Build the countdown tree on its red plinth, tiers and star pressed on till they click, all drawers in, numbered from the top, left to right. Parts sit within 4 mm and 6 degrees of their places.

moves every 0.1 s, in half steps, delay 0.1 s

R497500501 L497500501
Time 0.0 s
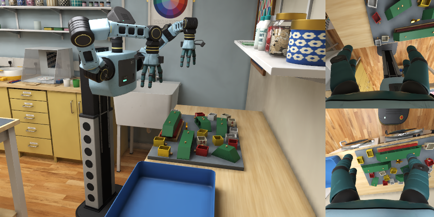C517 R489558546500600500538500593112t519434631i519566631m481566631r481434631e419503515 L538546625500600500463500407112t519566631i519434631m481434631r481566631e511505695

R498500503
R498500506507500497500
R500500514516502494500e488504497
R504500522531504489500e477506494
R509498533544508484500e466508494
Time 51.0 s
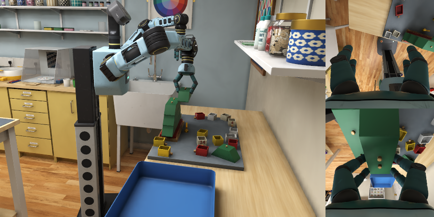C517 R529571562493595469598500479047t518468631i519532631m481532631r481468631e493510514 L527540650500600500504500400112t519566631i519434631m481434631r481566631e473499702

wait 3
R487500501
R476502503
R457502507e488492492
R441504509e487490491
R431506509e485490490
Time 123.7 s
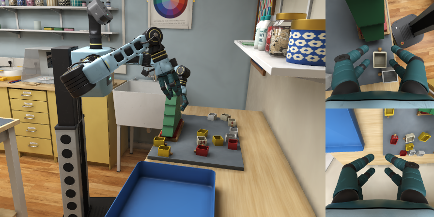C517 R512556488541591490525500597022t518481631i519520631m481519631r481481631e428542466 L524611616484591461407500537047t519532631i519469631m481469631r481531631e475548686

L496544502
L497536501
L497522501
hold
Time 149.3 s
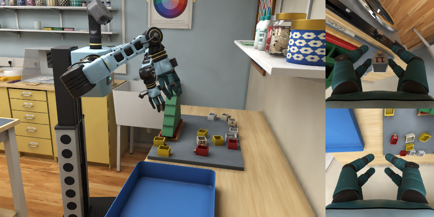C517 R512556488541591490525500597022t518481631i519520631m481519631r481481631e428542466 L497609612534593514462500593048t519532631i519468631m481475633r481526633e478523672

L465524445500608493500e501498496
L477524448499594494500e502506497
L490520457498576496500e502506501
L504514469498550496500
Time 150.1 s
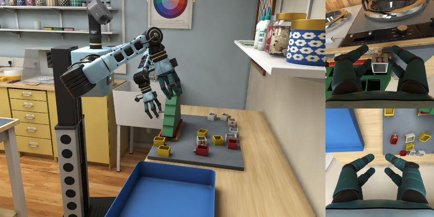C517 R512556488541591490525500597022t518481631i519520631m481519631r481481631e428542466 L493615599539591484537500593048t519532631i519468631m481475633r481526633e478523671

hold
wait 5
L508500498499500497500
L518500495
L523500494
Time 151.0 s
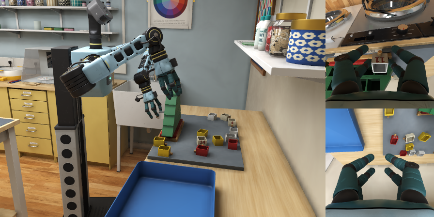C517 R512556488541591490525500597022t518481631i519520631m481519631r481481631e428542466 L494615598539591484537500593048t519532631i519468631m481475633r481526633e478523671

L523498494
L518498495
L514498497
L509502501
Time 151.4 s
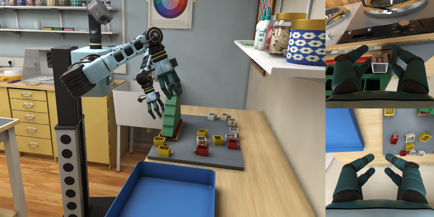C517 R512556488541591490525500597022t518481631i519520631m481519631r481481631e428542466 L498615597540590484537500593048t519532631i519468631m481475633r481526633e479523670

L507506507498498499500
L508504506500496500500
L509498501501494506500
L512490493506488513500
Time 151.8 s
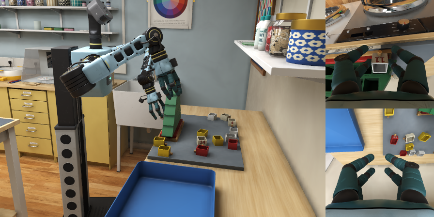C517 R512556488541591490525500597022t518481631i519520631m481519631r481481631e428542466 L500615598540590484536501593048t519532631i519468631m481475633r481526633e479524671

L515486488507482522500
L520484484508480524500
L523486484506480523500
L526488486504484519500
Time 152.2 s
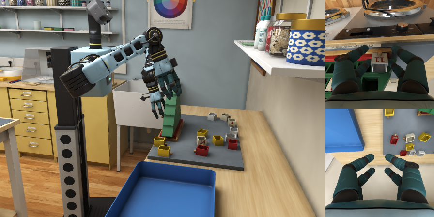C517 R512556488541591490525500597022t518481631i519520631m481519631r481481631e428542466 L502613596531595491527500596048t519532631i519468631m481474633r481525633e479524668

L525490488504488515500
L517492492
hold
L501498498499498502500
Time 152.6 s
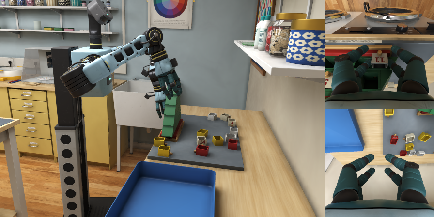C517 R512556488541591490525500597022t518481631i519520631m481519631r481481631e428542466 L506612594524597495521500598048t519532631i519468631m481474633r481526633e480525664

hold
hold
hold
Lm500507499r500493499
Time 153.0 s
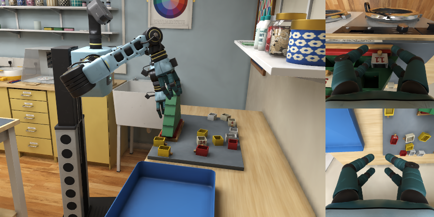C517 R512556488541591490525500597022t518481631i519520631m481519631r481481631e428542466 L506612593523597495520500598048t519532631i519468631m481474633r481526633e481525664

Lm500501500r500501500
Lt500502500i500498500m500498500r500502500
Lt500505500i500495500m500496499r500504499
Lt500503500i500497500m500496499r500503499
Lt500499500i500499500
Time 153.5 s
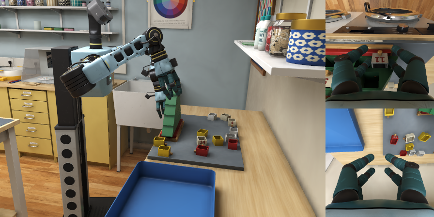C517 R512556488541591490525500597022t518481631i519520631m481519631r481481631e428542466 L506612593523597495520501598051t519534631i519467631m481472633r481528633e481525664

Li500502500m500492499r500507499
Lm500495499r500505499
L492498504m500497499r500503499
L482498505m500500499r500500499e497492501
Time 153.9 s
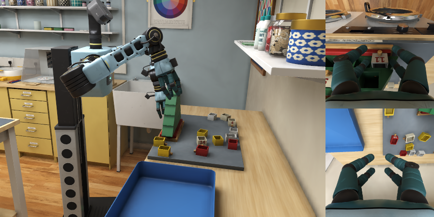C517 R512556488541591490525500597022t518481631i519520631m481519631r481481631e428542466 L506612593523597495520501598051t519533631i519466631m481466632r481534632e481525664

L469500511m500501499e495488504
L456504519
L457510532499500497500
L469522547501500496500
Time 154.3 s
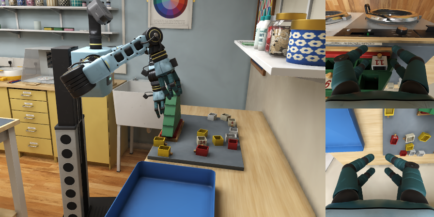C517 R512556488541591490525500597022t518481631i519520631m481519631r481481631e428542466 L503612594523597495520501598050t519533631i519467631m481467631r481534631e480524665

L487526552
L504524544499502497500
L517516528
L527506511
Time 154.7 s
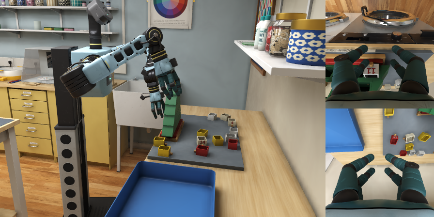C517 R512556488541591490525500597022t518481631i519520631m481519631r481481631e428542466 L499616601525597494521500598050t519533631i519467631m481467631r481533631e479524670

L529500500
L527498496
L521498497
L516498498
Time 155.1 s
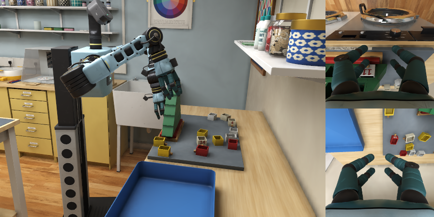C517 R512556488541591490525500597022t518481631i519520631m481519631r481481631e428542466 L504617602525597494521500598050t519533631i519467631m481467631r481533631e479525671

hold
hold
hold
L499500502
